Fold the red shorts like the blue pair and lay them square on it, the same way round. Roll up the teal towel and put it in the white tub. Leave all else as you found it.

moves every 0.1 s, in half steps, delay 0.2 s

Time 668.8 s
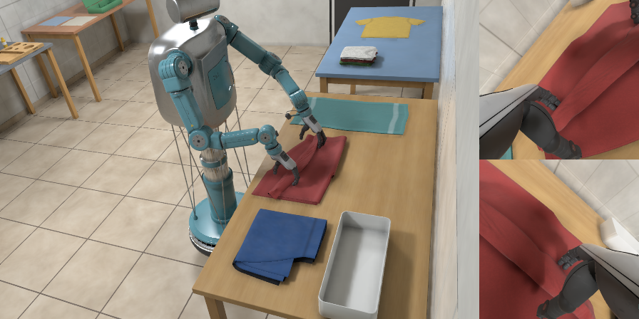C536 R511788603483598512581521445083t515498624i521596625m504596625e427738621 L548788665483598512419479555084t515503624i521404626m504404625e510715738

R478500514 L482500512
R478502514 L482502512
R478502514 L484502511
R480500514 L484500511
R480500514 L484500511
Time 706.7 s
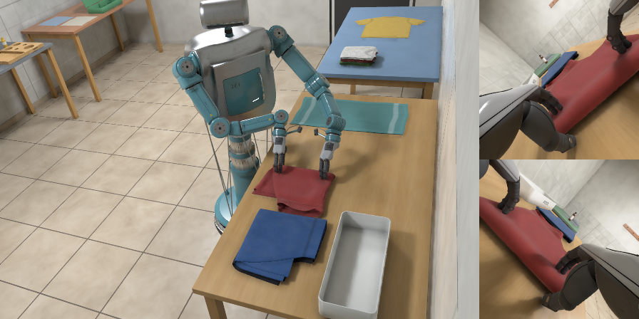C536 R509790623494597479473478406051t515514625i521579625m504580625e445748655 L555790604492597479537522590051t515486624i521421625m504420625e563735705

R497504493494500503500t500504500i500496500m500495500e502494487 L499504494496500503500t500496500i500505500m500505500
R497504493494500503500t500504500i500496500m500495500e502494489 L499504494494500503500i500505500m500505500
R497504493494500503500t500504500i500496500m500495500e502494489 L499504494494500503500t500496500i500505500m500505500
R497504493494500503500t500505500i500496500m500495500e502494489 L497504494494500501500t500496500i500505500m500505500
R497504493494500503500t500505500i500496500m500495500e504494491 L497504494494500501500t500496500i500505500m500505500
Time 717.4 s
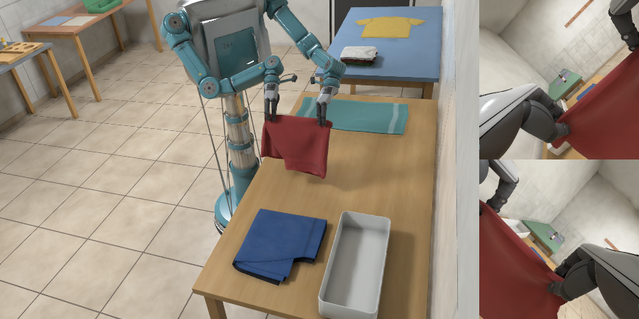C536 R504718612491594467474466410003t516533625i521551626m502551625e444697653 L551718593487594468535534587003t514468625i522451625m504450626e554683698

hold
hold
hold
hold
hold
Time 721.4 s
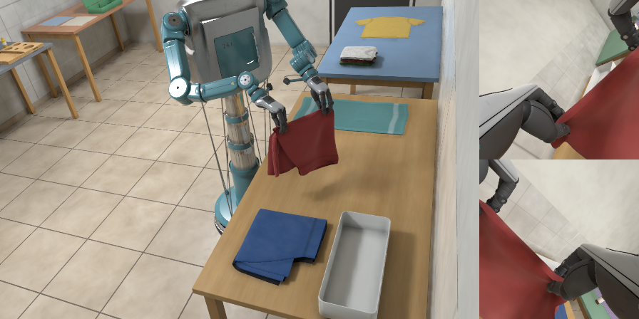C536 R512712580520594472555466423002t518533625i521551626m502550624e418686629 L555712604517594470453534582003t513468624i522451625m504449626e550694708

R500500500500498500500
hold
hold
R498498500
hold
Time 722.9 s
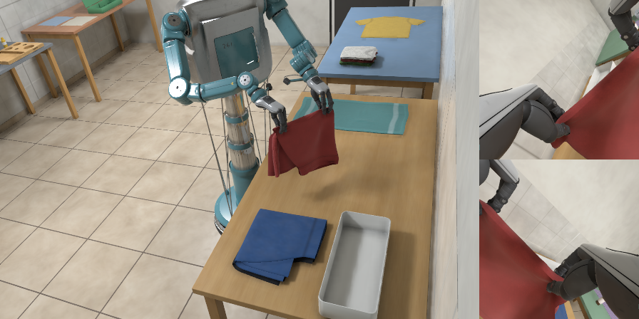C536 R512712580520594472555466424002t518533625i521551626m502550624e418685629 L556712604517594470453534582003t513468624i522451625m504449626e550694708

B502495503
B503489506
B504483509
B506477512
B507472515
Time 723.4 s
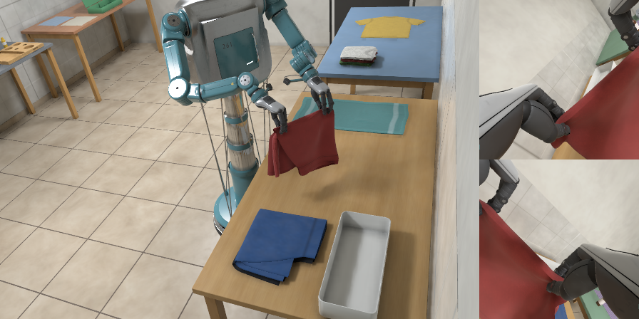C536 R512712579520594472556466424002t518533625i521551626m502550624e417685627 L556712604517594470453534581003t513468624i522451625m504449626e549694707

B509466518
B510461522
B512457524
B513453526
B515448529
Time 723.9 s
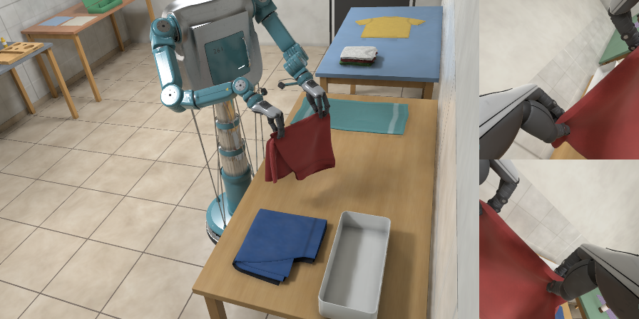C536 R509712570522594474561466428002t518533625i521551626m502550624e411685612 L550712598519594471448534578003t513468624i522451625m504449626e537694701

B516444531
B517441533
B517439534
B518436535
B519434536
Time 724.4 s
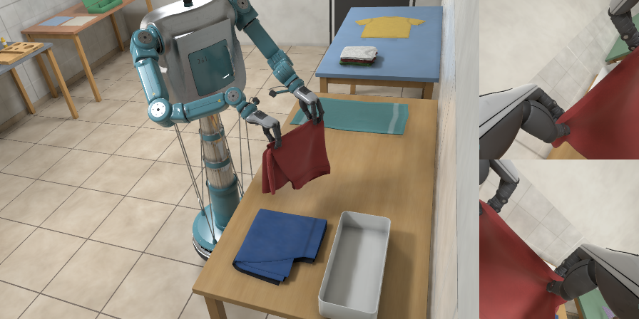C536 R505712556524594476568466435002t518533625i521551626m502550624e403685585 L544712588522594474440534572003t513468624i522451625m504449626e518694687

B519433538
B520432538
B520431538
B520431538
B520432538
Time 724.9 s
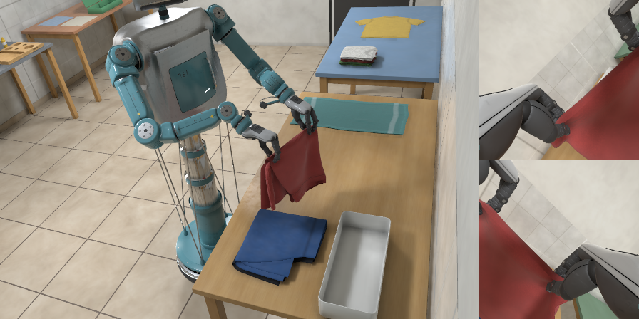C536 R502712534528594480577466446002t518533625i521551626m502550624e397685550 L535712571526594477430534562003t513468624i522451625m504449626e497694668

B519433538
B519434537
B518436535
B517439534
B516442532
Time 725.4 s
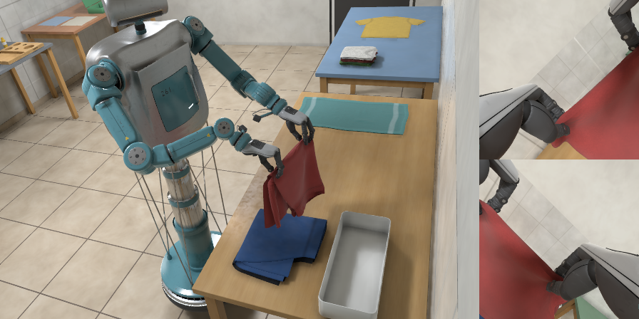C536 R503712513530594485584466458002t518533625i521551626m502550624e396685514 L530712555529594481421534551003t513468624i522451625m504449626e478694645

B516446530
B514449528
B513453526
B512458524
B510463521
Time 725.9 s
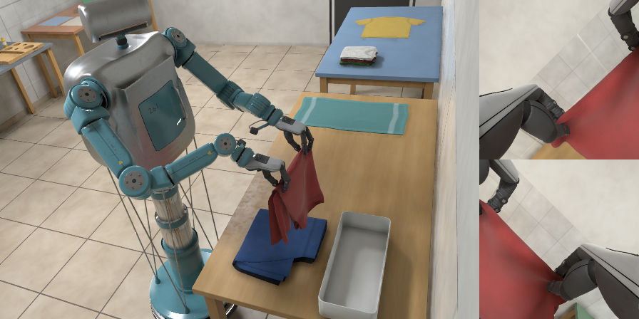C536 R505712496532594488589466468002t519533625i521551626m502550624e400685484 L528712540531594485416534541003t513468624i522451625m504449626e464694624

B508468518
B507473515
B506478512
B504484508
B502490505
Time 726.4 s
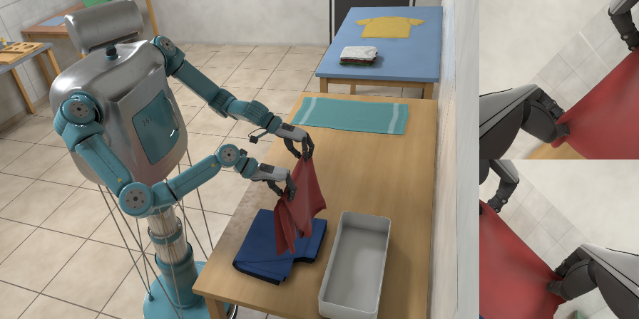C536 R508712486533594491591466475002t519533625i521551626m502550624e404685465 L527712532532594488413534534003t512468624i522451625m504449626e458694610

hold
hold
hold
hold
hold
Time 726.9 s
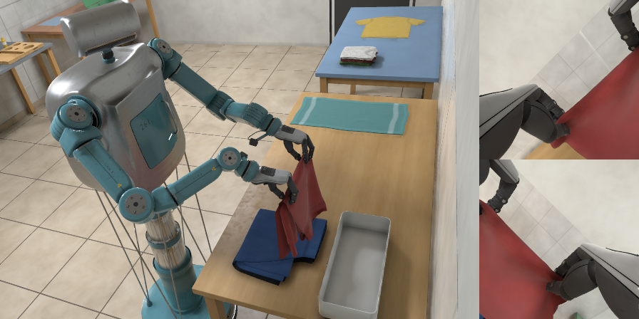C536 R509712483533594492591466477002t519533625i521551626m502550624e405685461 L527712530532594488412534533003t512468624i522451625m504449626e456694606

hold
hold
hold
R500500500 L500500500
hold
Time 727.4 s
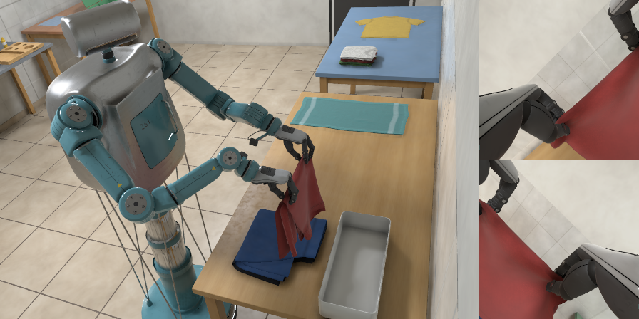C536 R509712483533594492591466477002t519533625i521551626m502550624e405685461 L527712530532594488412534533003t512468624i522451625m504449626e456694606

hold
Lt507463484
hold
hold
hold
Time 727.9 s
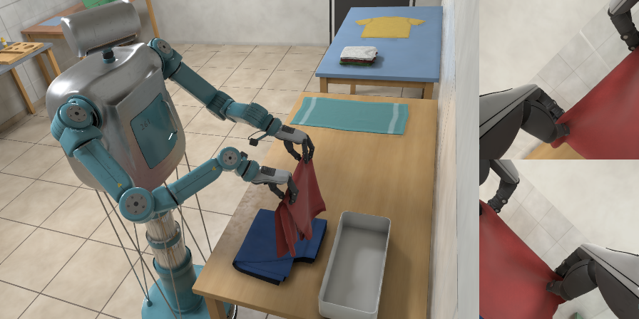C536 R509712483533594492591466477002t519533625i521551626m502550624e405686461 L527712529532594488412534533003t512468624i522451625m504449626e456694606

hold
hold
hold
hold
R506502497 L506502499
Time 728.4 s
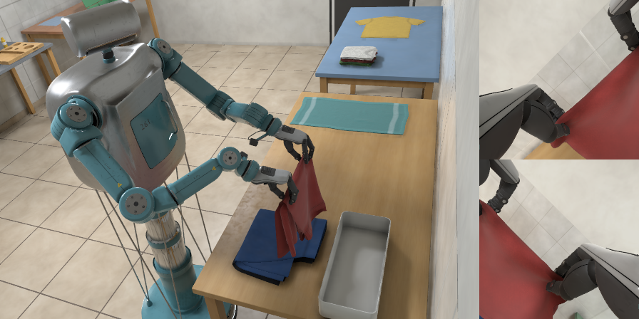C536 R509712483533594492591466477002t519533625i521551626m502550624e405686461 L527712529532594488412534533003t512468625i522451625m504449626e456694606

R513506495 L514506497
R521512494 L522510496
R527516493 L528514495
R529518492 L529518492
R527520493 L527522493
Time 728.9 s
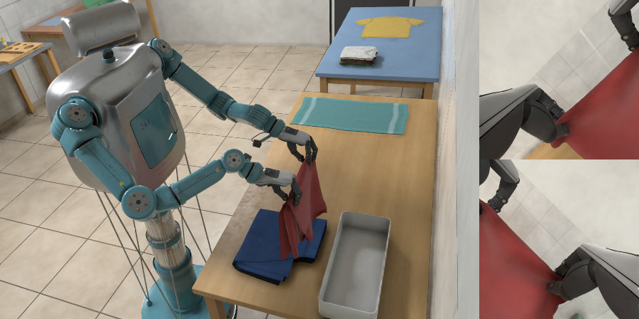C536 R512714482533594492591466477002t519533625i521551626m502550624e406685462 L530714529532594488412534533003t512468625i522451625m504449626e457694605

R523524494 L524524496
R517528495 L520528496
R509530496 L510532498
R500534500500502498500 L500532500
R489532504 L489532504
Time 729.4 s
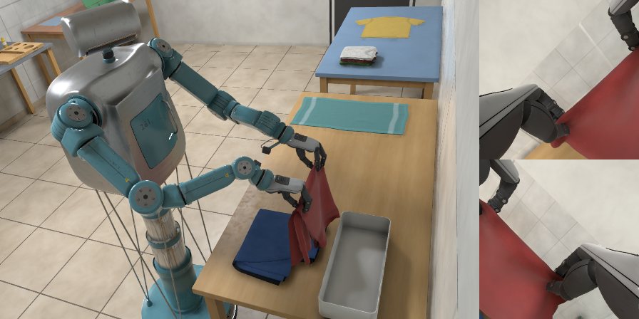C536 R518721481533594492591466477002t519533625i521551626m502550624e410685466 L536721527532594488412534533003t512468625i522451625m504449626e458692601

R481530506500500498500 L481530508500500498500
R479528506 L479528508
R477528506 L477528508
R477526508500500498500 L477528508498500498500
R477526508 L478528510
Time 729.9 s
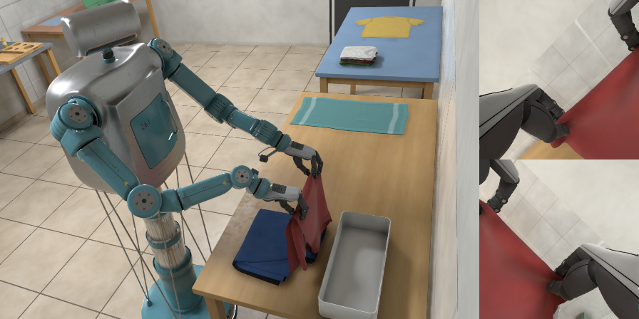C536 R515729482534594491591465476002t519533625i521551626m502550624e407689468 L533729528533594488412535533003t512468625i522451625m504449626e454695602

R477528508500500498500 L478526510500500498500
R477526508500500498500 L477526508500500498500
R477526508500500498500e479514496 L475526509500500498500
R475526509500500498500e479512496 L475526509500500498500e483514515
R475526507499500496500 L475526509499500496500e483512515
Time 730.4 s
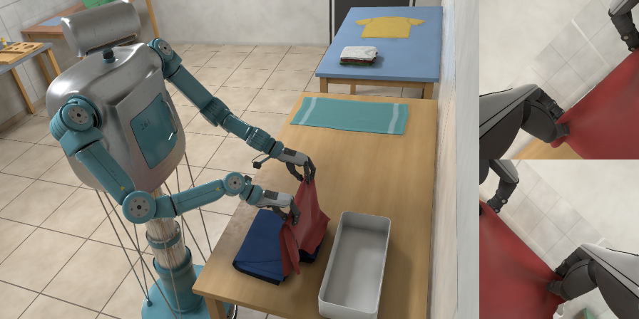C536 R509736484536593491590463476002t519533625i521551626m502550624e402694469 L527736531534593487413537532003t512468625i522451625m504449626e449700606

R475524509 L475524509
R475524509 L474524511498500498500
R473524509498500498500 L476524511
R473524509 L476524511500500498500
R475522509500500498500 L475522509
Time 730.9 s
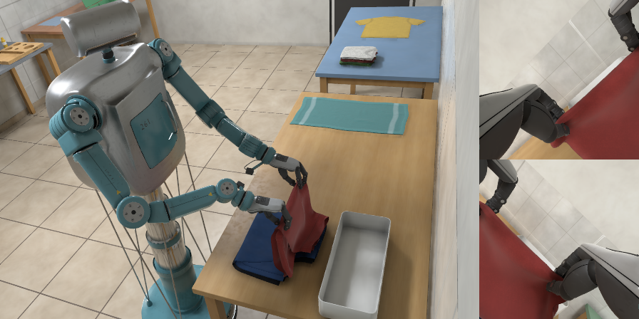C536 R503743487538592490589461476002t519533625i521551626m502550624e396698469 L520743533536592486414539532003t512468625i522451625m504449626e444704610

R481518506 L479520508500500498500
R485514505500500498500 L485514507
L493506503
hold
R500500500
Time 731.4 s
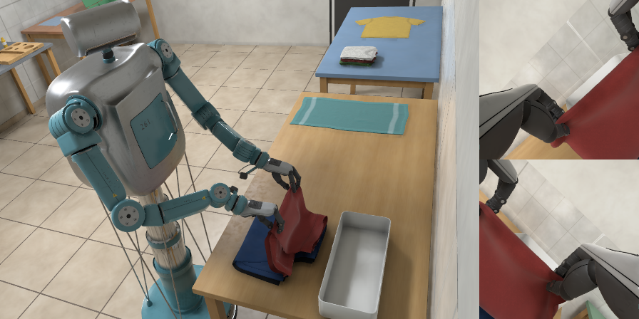C536 R497748489539591490588459477002t519533625i521551626m502550624e390701471 L515748535538591486414540532003t512468625i522451625m504449626e438707613

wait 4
R494506501 L494506503500500498500
R487512505500500498500 L489514506
R479520506499500496500 L481520508499500496500
R475526509499500496500 L475524509
R473530509499498496500 L472528511497500496500
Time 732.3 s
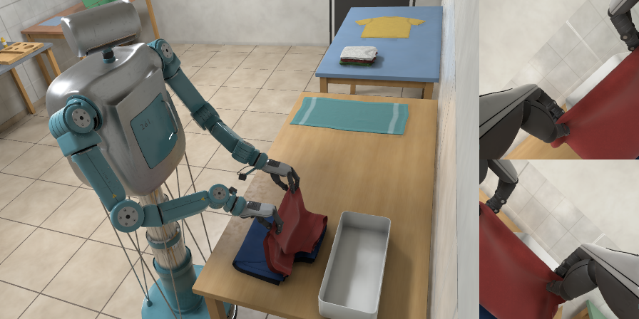C536 R497749489539591490588459477002t519533625i521551626m502550624e389702471 L514749535538591486414541532003t512468625i522451625m504449626e437707613

R473530509499498496500 L474530511497500496500
R471528509499500496500 L474530511499500496500
R471528509497502496500 L473530509499500496500
R473530509497500494500 L472530511499500496500e477508508
R474530511 L472530511497500496500e477506508
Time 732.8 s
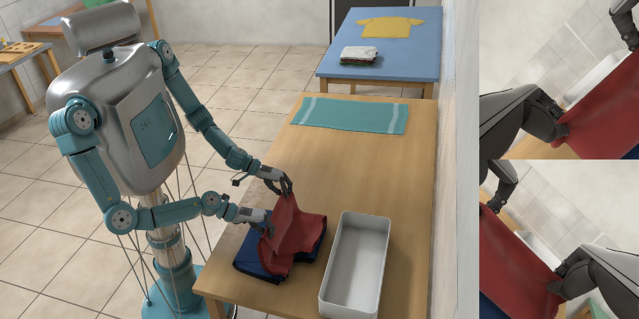C536 R489757492543590489587456478002t519533625i521551626m502550624e382706474 L507756538542590485416544531003t512468625i522451625m504449626e430710615

R474530511499500496500e479508510 L474530511497500494500e477506506
R473528509499500494500 L474530511
R471530509499500494500 L473528509499500494500
R471530509499500494500 L473528509499500494500
R473530509 L474530511497500494500
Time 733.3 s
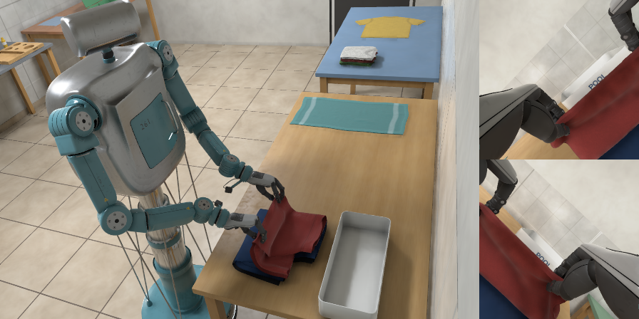C536 R483763494546588488585452478002t519533625i521551626m502550624e376709478 L501764541545588483418548531003t512468625i522451625m504449626e423712617

R473530509499500496500 L474530511497500496500
R473530509499500494500 L474530511499500496500
R473530509499500494500 L473528509499500494500
R479524508499500496500 L479524508
R485516505499500496500 L485518507
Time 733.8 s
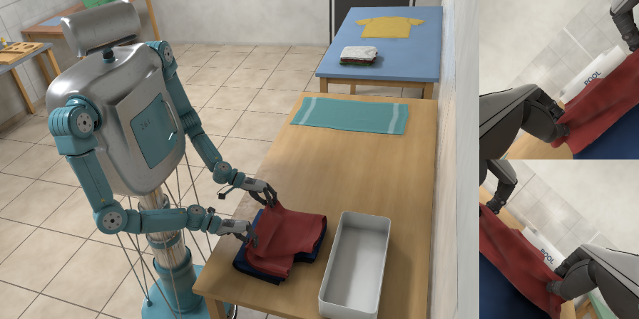C536 R476771497550586487583448478002t519533625i521551626m502550624e371711483 L494771543549585482420552530003t512468625i522451625m504449626e418713618

R492508501 L493510503500500498500
hold
hold
hold
R502500500
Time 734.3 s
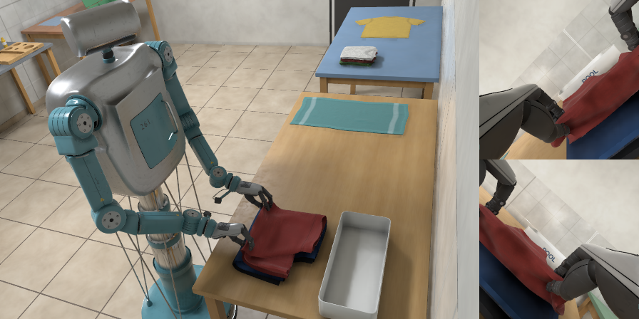C536 R472776499553584487581445479002t519534625i521551626m502550624e369712484 L490776545551584481422555529003t512468625i522451625m504449626e416713618

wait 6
R492508501 L493506503
R485514505498500498500 L483512507500500498500
R479516508497500496500 L479516508497500496500
R479514508499500496500 L481516508497500496500
R479516508 L481516508
